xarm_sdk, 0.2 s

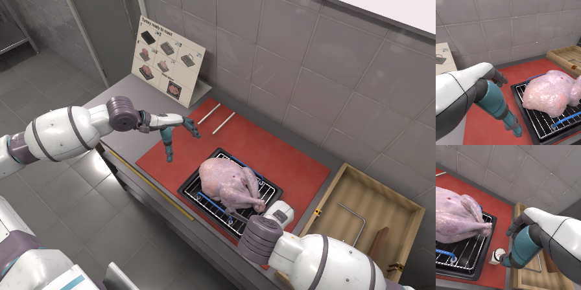R 546 4 161, 3 3 -100, 98 -17 2, 54, tips 22 21 153, 30 95 155, 6 97 155. L 579 405 191, -1 -44 -90, -100 3 0, 119, tips 21 12 152, 30 -127 154, 6 -128 154. Base. Camera 240 -23 986, 44 35 -83, 63 -78 1
right.set_servo_cartesian([546.4, 3.8, 160.7, 178.7, -1.8, 80.0])
right.set_gripper_position(387)
right.move_thumb(21.7, 21.2, 153.0)
right.move_index(29.6, 95.0, 154.6)
right.move_middle(6.1, 96.5, 154.7)
left.set_servo_cartesian([578.9, 405.4, 191.5, -179.8, -26.1, -91.6])
left.set_gripper_position(847)
left.move_thumb(21.4, 11.5, 152.2)
left.move_index(29.8, -127.4, 154.3)
left.move_middle(5.6, -127.5, 154.3)
base.move(0.0, 0.0, 0.0)

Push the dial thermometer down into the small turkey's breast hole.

right.set_servo_cartesian([541.5, -0.4, 154.7, 179.2, -0.5, 79.7])
right.set_gripper_position(385)
right.move_thumb(21.7, 20.2, 153.0)
right.move_index(29.6, 96.1, 154.6)
right.move_middle(5.1, 96.5, 154.7)
left.set_servo_cartesian([579.2, 404.7, 190.3, -180.1, -25.9, -91.5])
left.set_gripper_position(845)
left.move_thumb(21.4, 12.3, 152.6)
left.move_index(29.9, -128.2, 154.2)
left.move_middle(6.3, -127.5, 154.3)
base.move(0.0, -0.1, 0.0)
